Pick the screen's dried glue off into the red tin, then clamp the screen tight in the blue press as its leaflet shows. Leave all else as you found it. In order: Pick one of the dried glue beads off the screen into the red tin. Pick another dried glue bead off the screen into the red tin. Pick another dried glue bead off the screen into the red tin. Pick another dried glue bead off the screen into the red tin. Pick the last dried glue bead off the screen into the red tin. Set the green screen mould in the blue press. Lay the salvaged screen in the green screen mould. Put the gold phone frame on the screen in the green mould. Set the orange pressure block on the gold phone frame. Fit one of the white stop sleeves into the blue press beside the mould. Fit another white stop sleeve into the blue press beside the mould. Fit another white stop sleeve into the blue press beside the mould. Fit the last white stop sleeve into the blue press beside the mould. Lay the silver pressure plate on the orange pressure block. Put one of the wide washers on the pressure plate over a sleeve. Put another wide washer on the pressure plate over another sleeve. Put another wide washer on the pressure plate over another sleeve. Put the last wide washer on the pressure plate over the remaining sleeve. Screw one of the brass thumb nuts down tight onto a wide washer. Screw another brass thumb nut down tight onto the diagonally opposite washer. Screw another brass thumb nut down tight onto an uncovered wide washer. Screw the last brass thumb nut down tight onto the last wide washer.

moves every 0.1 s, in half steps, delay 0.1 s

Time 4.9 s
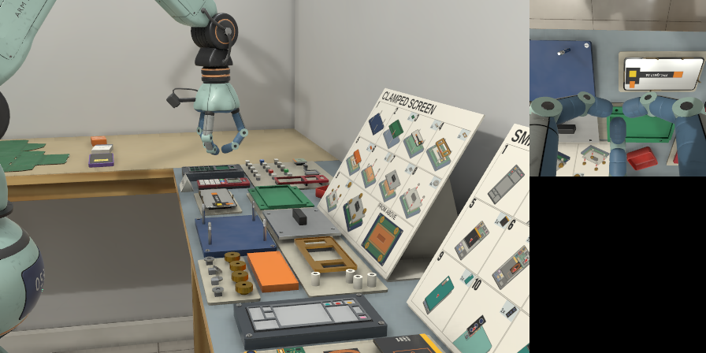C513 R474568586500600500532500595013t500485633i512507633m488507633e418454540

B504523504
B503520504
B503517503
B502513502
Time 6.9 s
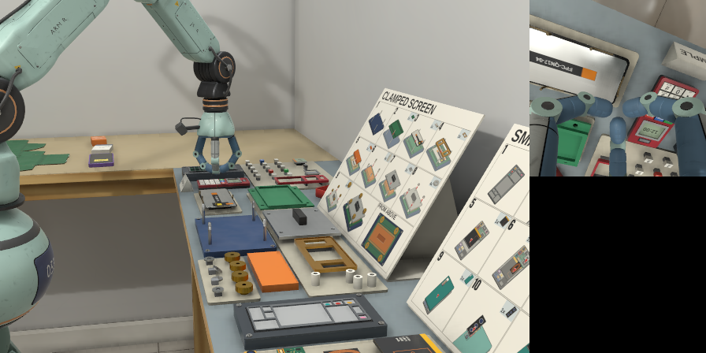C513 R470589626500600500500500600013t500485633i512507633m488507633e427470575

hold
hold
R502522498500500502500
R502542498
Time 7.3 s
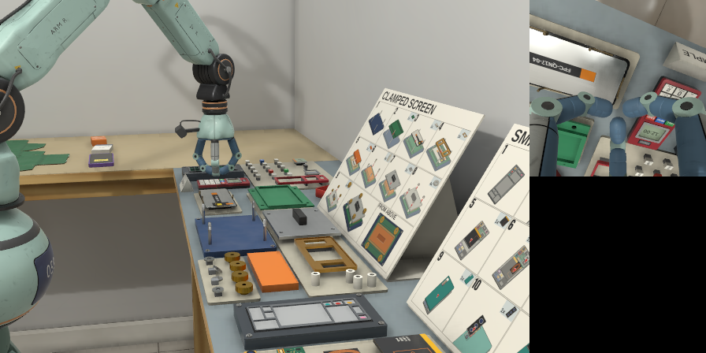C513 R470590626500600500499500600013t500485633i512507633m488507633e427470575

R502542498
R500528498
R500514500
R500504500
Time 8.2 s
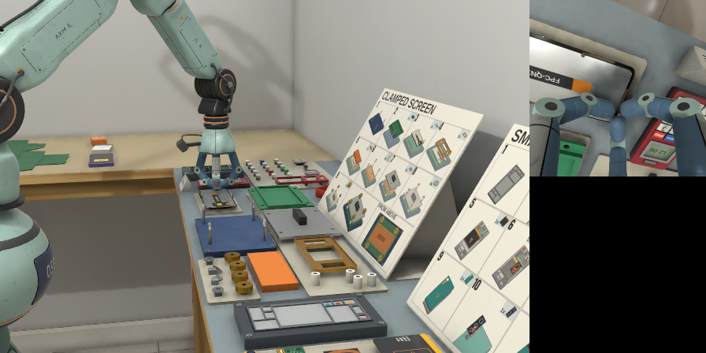C513 R470598625499600500499500600006t500489633i509506633m491506633e430475578

Rt500505500i495497500m505497500
Rt500501500i499499499m501499499
Rt500501498i497498496m503498496
Rt500503496i495497494m505497494
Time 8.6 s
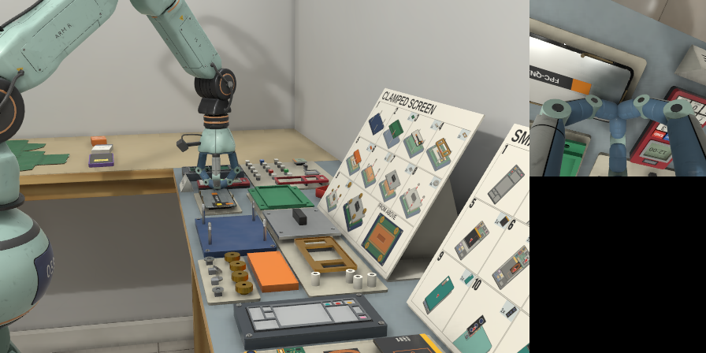C513 R470598625499600500499500600000t500492634i507504634m493504634e430475578

Rt500503497i495497496m505497496
hold
hold
R500488500m505498497
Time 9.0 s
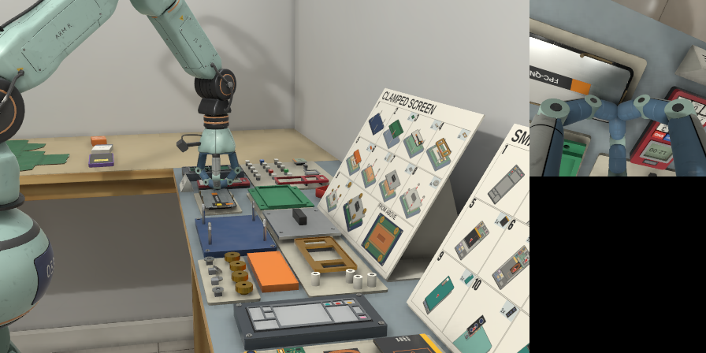C513 R470598625499600500499500600000t500492632i507504633m493504632e430475578

R506474498
R532470497502502498500
R563476493504502494500
R587488491504502494500
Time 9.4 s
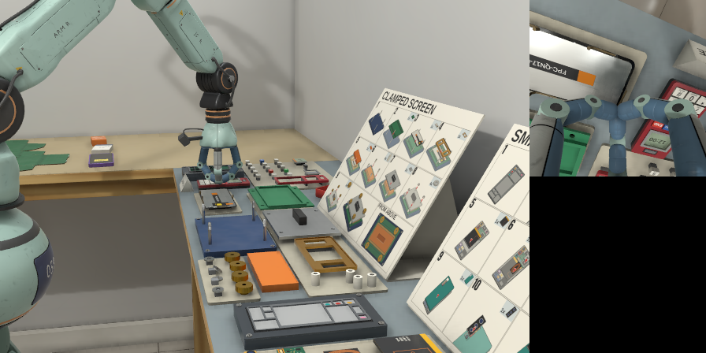C513 R473593625500600501500499600000t500492632i507504633m493504633e429473576

R601496490505504492500
R607500490505506492500
R607502488505504490500
R607502488505504490500
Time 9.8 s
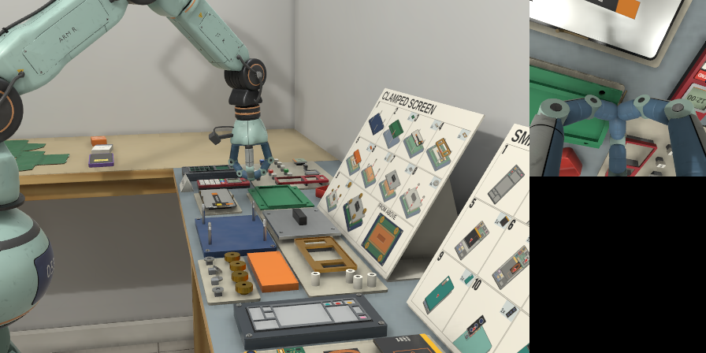C513 R494592623505600504502496600000t500492632i507504633m493504633e437479574

R605500490505504490500
R609502489505504490500
R607502488505504490500
R605502490505504490500
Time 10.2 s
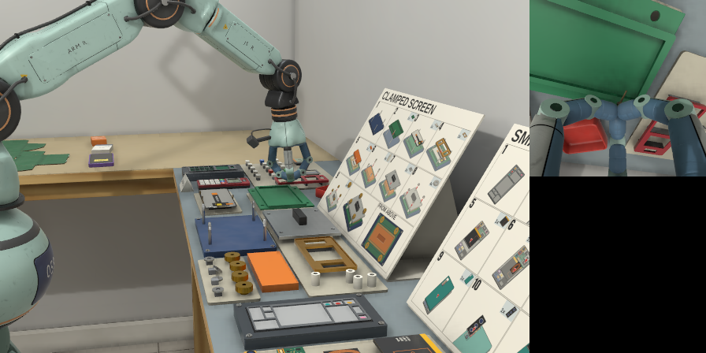C513 R517592621511599507505492600000t500492632i507504633m493504633e446491573

R601502490505504490500
R573512492503504492500
R542522497502502494500
R520516500
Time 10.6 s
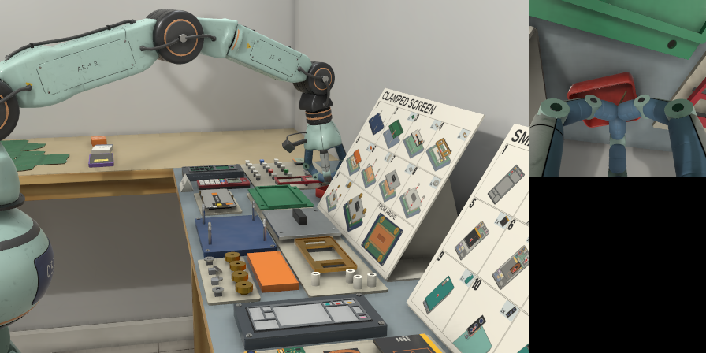C513 R538593619516598509507489599000t500492632i507504633m493504633e455508572

hold
hold
hold
Rt500501499i498499498m502499498
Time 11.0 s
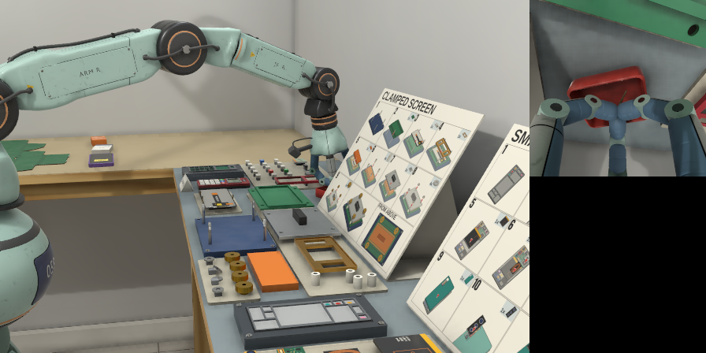C513 R540595619518598510507488599000t500492632i507504633m493504633e456511572

Rt500499500i499500500m501500500
Rt500498500i502501500m498501500
Rt500496500i504502500m496502500
Rt500494500i506503500m494504500
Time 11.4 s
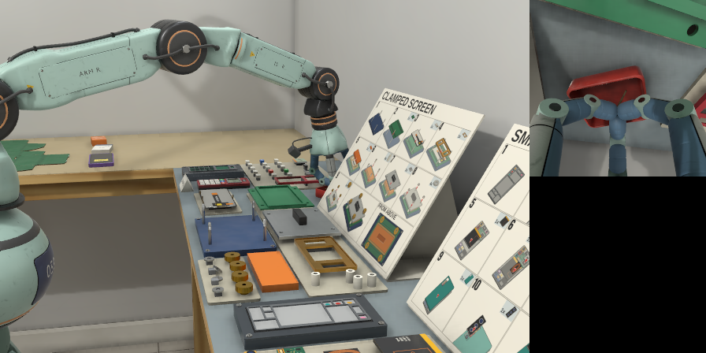C513 R540595619518598510507488599001t500490632i507504633m493504633e456511572

Ri505503500m495503500
hold
Ri501501500
R486496497500502500500
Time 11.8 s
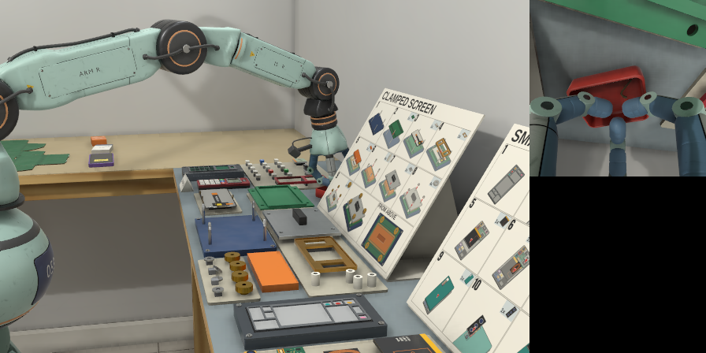C513 R540595619518598510507488599014t500485632i513507633m487507633e456511572

R462488493500504502500
R435482487502522504500
R409484479505550510500
R394486472507570515500
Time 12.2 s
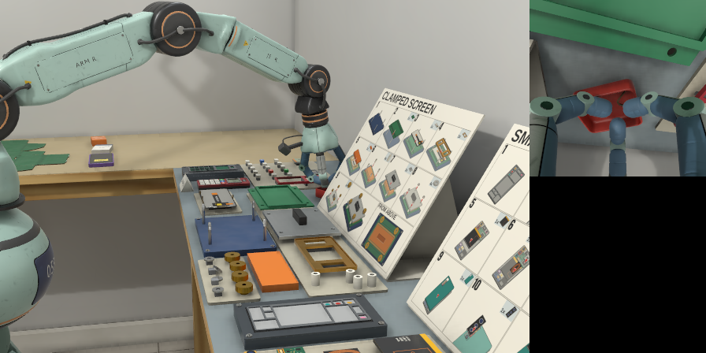C513 R533593617517598509514488598014t500485632i513508633m487508633e452499571

R390490469507582519500
R390494471505588518500
R390496471503590518500
R392494471501590518500
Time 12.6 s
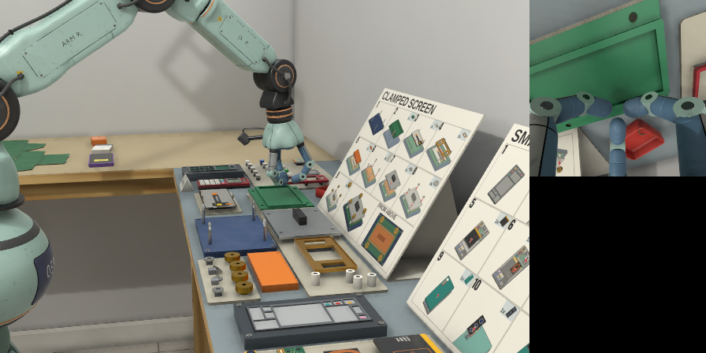C513 R509591611511599506567488573014t500485632i513508633m487508633e442480567

R392494469499590516500
R404496472497580514500
R423496480497562510500
R455498488497538508500
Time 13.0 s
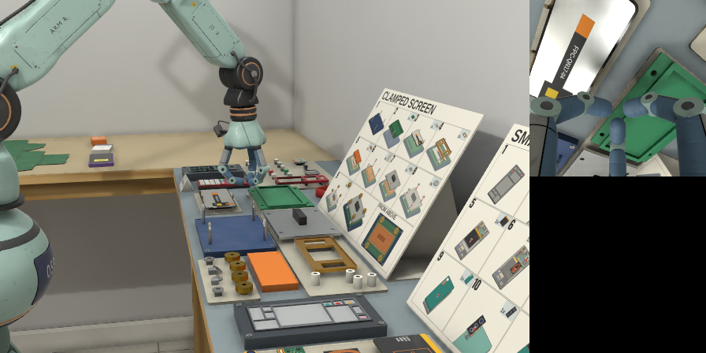C513 R486590605503600501598497518014t500485632i513508633m487508633e433469564

R482500495500518504500
R496502500500504502500
hold
hold
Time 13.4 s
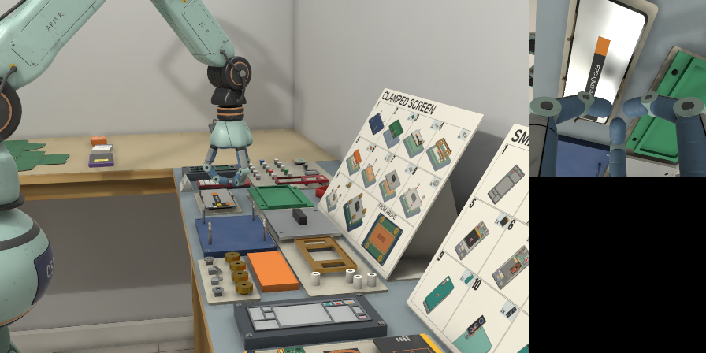C513 R480590603500600500600500500014t500485632i513508633m487508633e431467564

R500520500500500502500
R500540498
R502542498
R500530500
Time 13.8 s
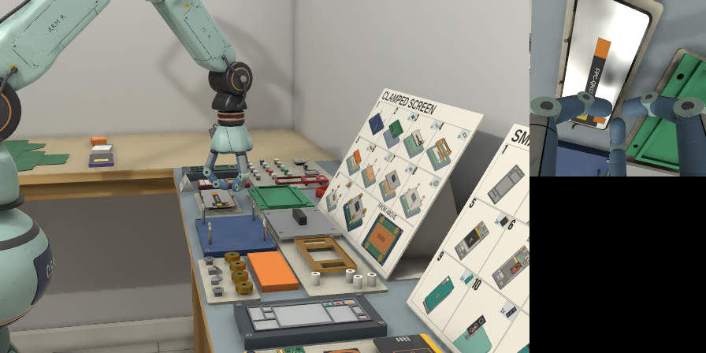C513 R480594603499600500600501501014t500485632i513508633m487508633e433469565

R500514500
R500504500
hold
Rt500505500i496497500m504498500
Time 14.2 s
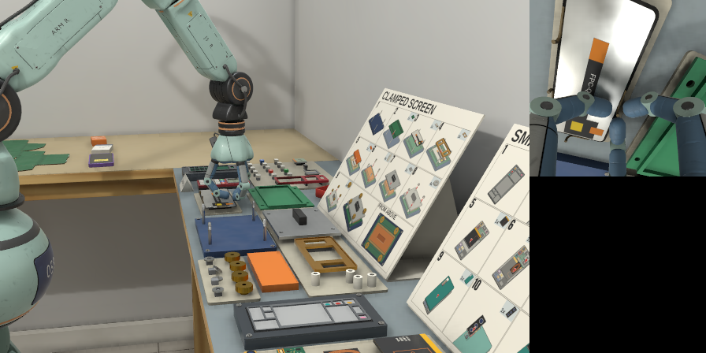C513 R480598603499600500600501501014t500485632i513508633m487508633e434471566

hold
Rt500505500i496497500m504497500
Rt500504500i495497500m505497500
Rt500504500i495498500
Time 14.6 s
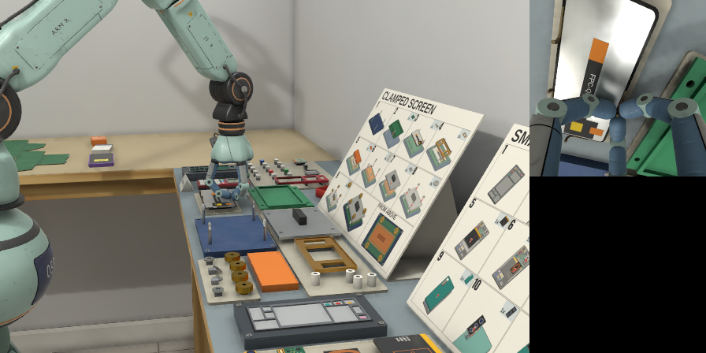C513 R480598603499600500600501501005t500490632i509505633m491505633e434471566

Rt500504500i495498500m505498500
Rt500500499i498499499m502499499
Rt500502498i496498496m504498496
Rt500503497i495497495m505497495
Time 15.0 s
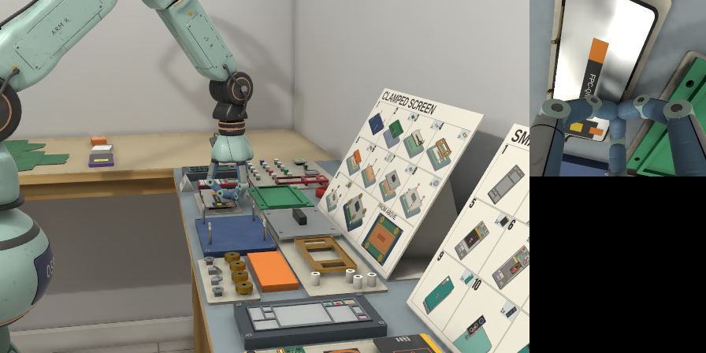C513 R480598603499600500600501501000t500492633i507504634m493504634e434471566

hold
hold
hold
R500486500
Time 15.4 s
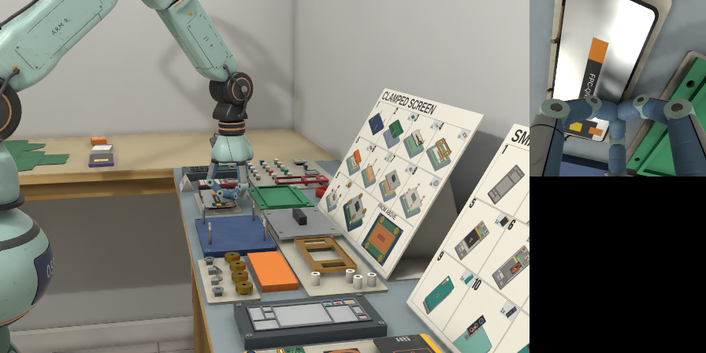C513 R480598603499600500600501501000t500492632i507503633m493504633e434471566

R504474500
R532470507500496498500
R563476513500490496500
R589486517500484494500
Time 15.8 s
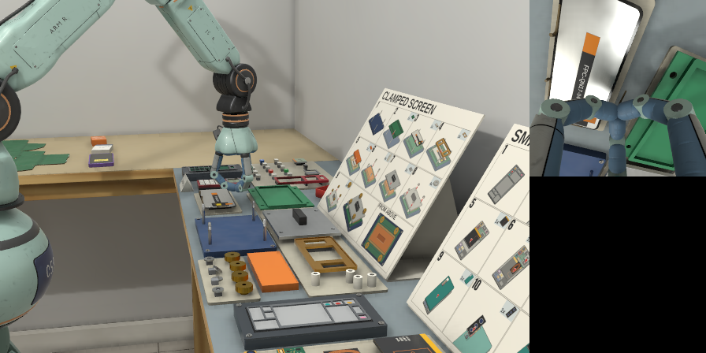C513 R485593604500600500600500503000t500492632i507503633m493504633e434470565

R603494518501482492500
R607498520503482492500
R607500520503480490500
R605500520503480490500
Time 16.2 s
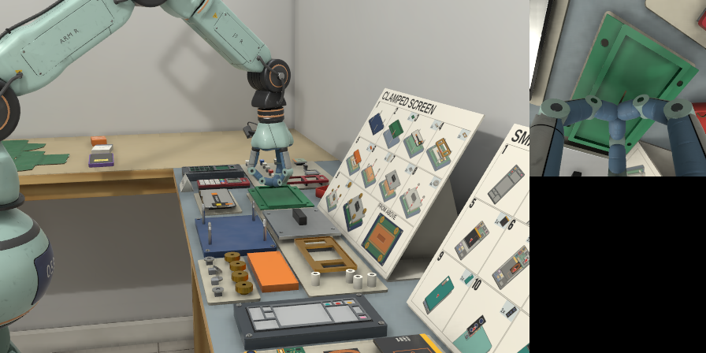C513 R507592608505600502599495516000t500492632i507503633m493504633e442479567

R605500520503482490500
R607500520505482490500
R603502520505482490500
R575512514502486494500
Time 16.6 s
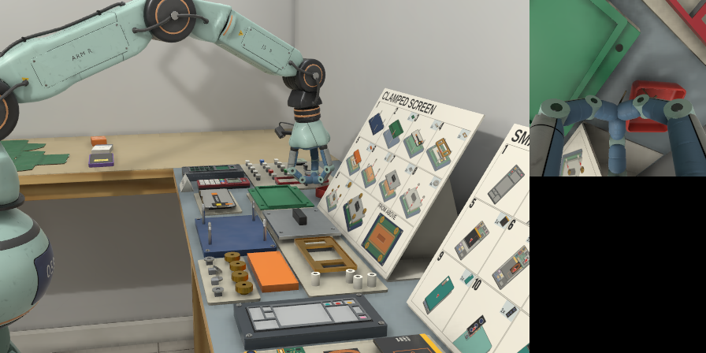C513 R530591613510599505595489530000t500492632i507503633m493504633e451496569

R543520509502492496500
R520516504
hold
R500500500500500498500
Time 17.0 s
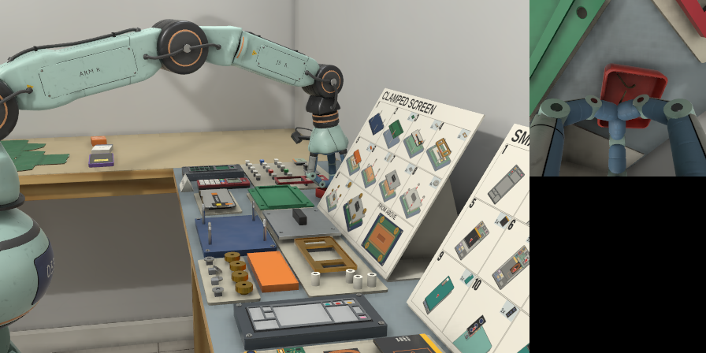C513 R538595614512599507593486535000t500492632i507503633m493504633e456511570

hold
Rt500502499i496499498m504499498
Rt500501499i499500499m501499499
Rt500499500i501501500m499500500
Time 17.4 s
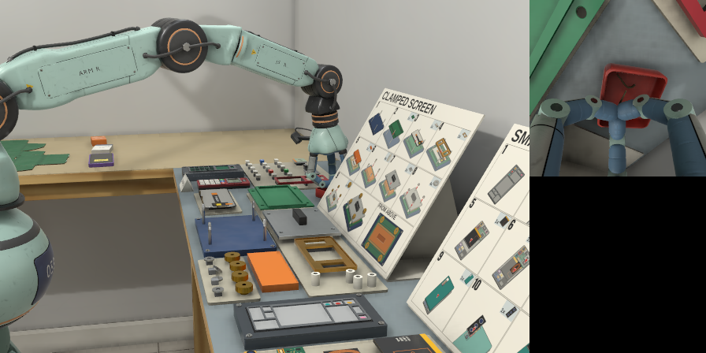C513 R538595614513599507593486535000t500492632i507503633m493504633e456510570

Rt500497500i503501500m497501500
Rt500495500i504502500m496503500
Rt500493500i506503500m494504500
Rt500496501i504503500m496503500
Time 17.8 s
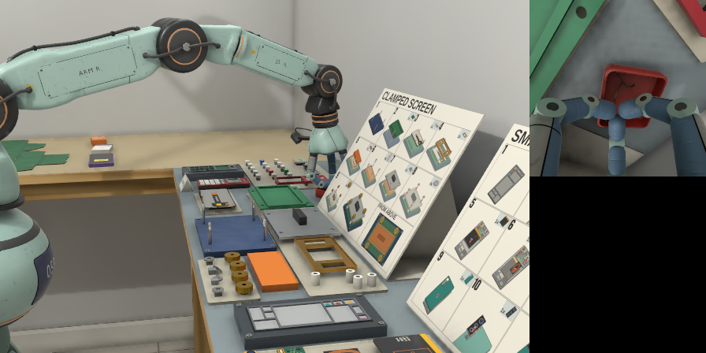C513 R538594614513599507593486535007t500488632i510505633m490505633e456510570

hold
R496500500
R478498500500502502500
R454496500500506502500
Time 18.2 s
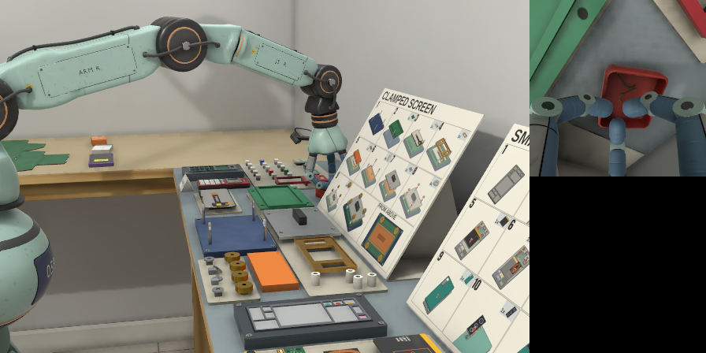C513 R537595614512599507593486534014t500485633i513507633m487507633e456509570

R428494498500510504500
R408494497500512506500
R398494496498514506500
R396494496498514506500
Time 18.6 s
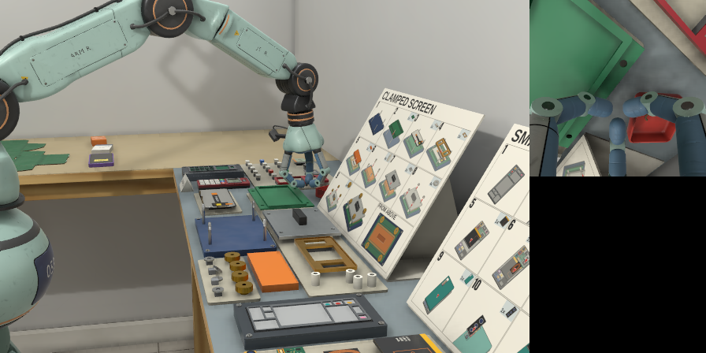C513 R521593614510599506596488527014t500485633i513507633m487508633e450494570

R398494498497514508500
R398494498497514508500
R398494496497512508500
R398494496497512508500
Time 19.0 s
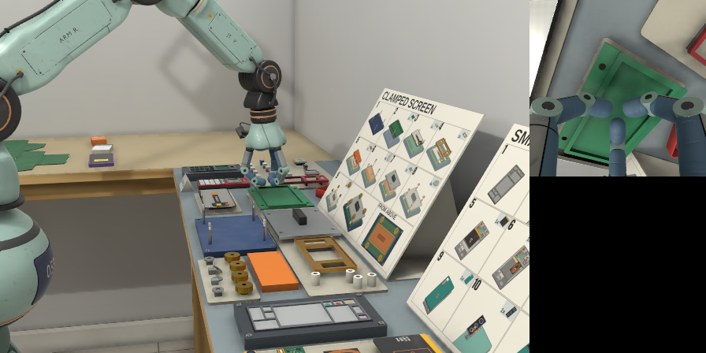C513 R498592613507600504598493517014t500485633i513507633m487508633e440478569

R398494496497514508500
R400494498498514506500
R400494498498514506500
R404494496497512508500
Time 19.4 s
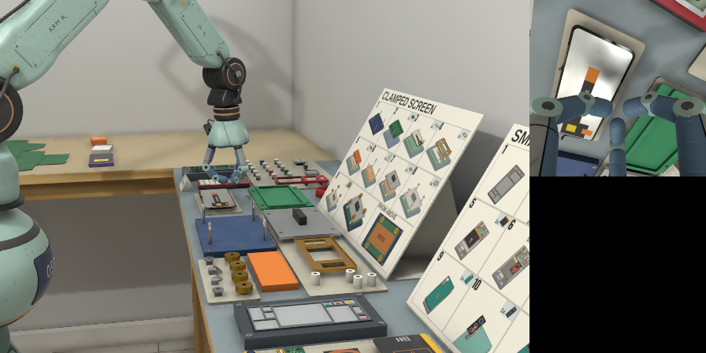C513 R476591612503600501600497507014t500485633i513507633m487508633e430468568

R422496498498510506500
R446498498498508504500
R472498500
hold
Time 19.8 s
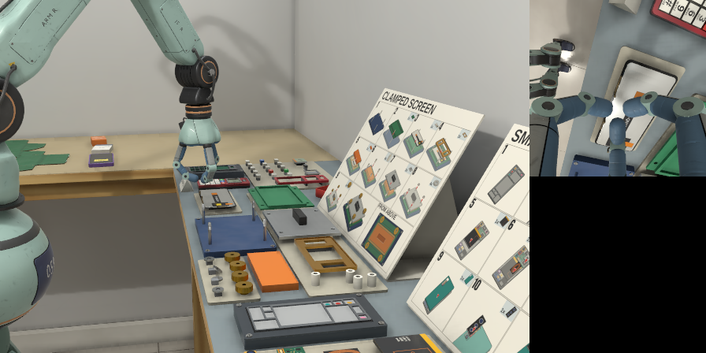C513 R461590611501600500600499500014t500485633i513507633m487508633e423463567

hold
hold
R502522500502500502500
R502542500502502502500
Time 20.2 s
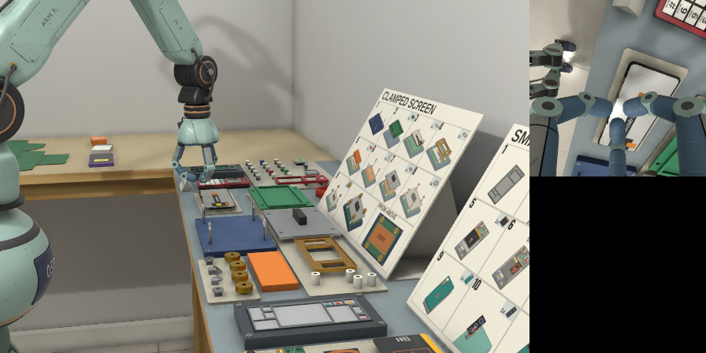C513 R461590611500600500600500500014t500485633i513507633m487508633e422462567

R500542500500502502500
R500528500
R500514500
R500506500
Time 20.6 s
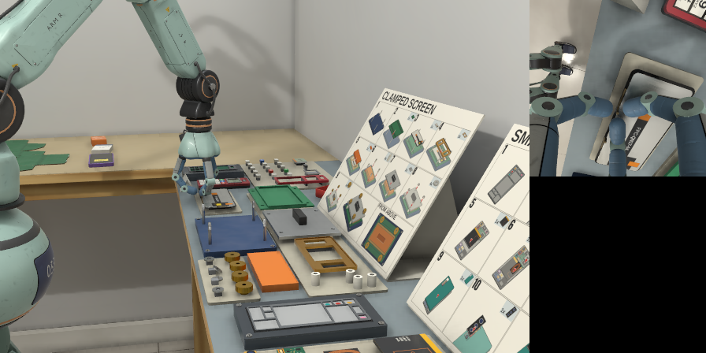C513 R461598611499600500600501499014t500485633i513507633m487508633e426467570

hold
Rt500506500i495497500m505498500
hold
Rt500506500m505497500
Rt500505500i495497500m504497500
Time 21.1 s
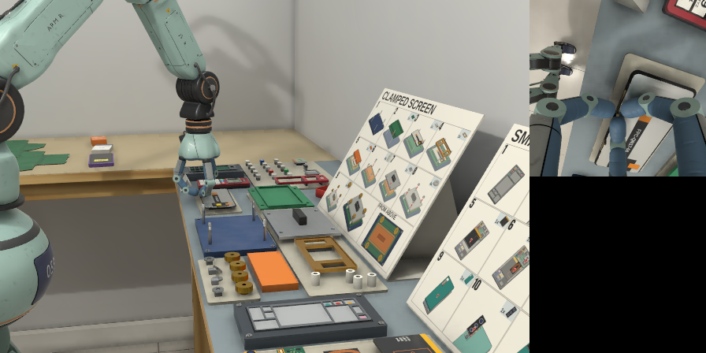C513 R461598611499600500600501499007t500489633i510506633m490506633e426467571

Rt500505500i495497500m504497500
Rt500500499i500500499m505497500
Rt500503497i497498497m502499498
Rt500505495i494496494m504498495
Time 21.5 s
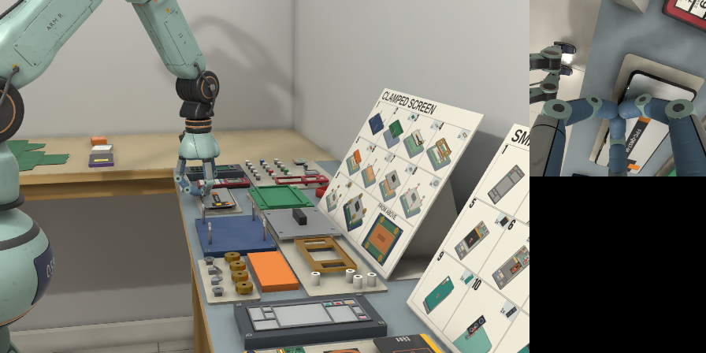C513 R461598611499600500600501499001t500492635i508505634m493504634e426467571

Rt500504497i496497496m501499497
Ri496497497
Rm501500499
hold
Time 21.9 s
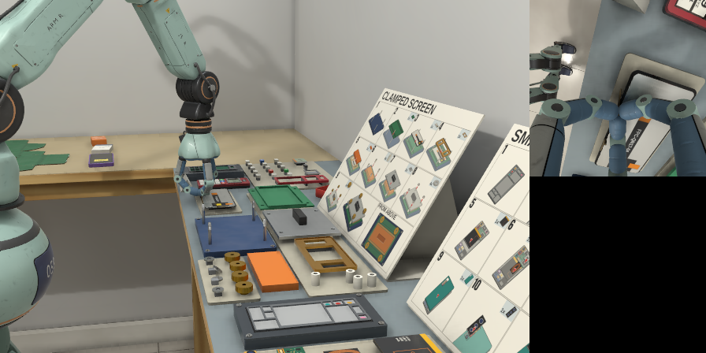C513 R461598611499600500600501499001t500492633i508506633m494503632e426467571

hold
R500488500
R506476500
R528472500500496498500
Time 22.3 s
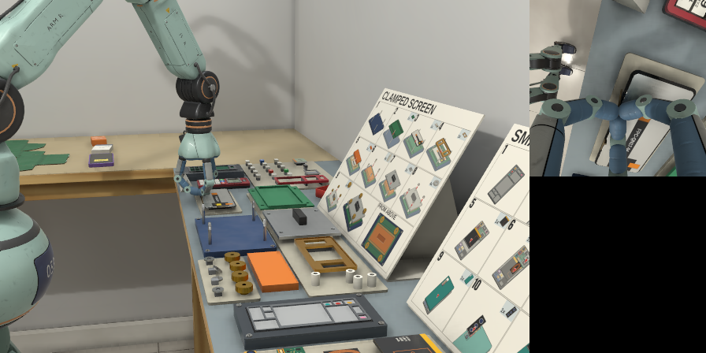C513 R461597611499600500600501499000t500493633i507505632m494504632e426466570

R556474500500492496500
R582484502500488496500i497496497
R596494504500488494500m502499499
R604500502500486494500
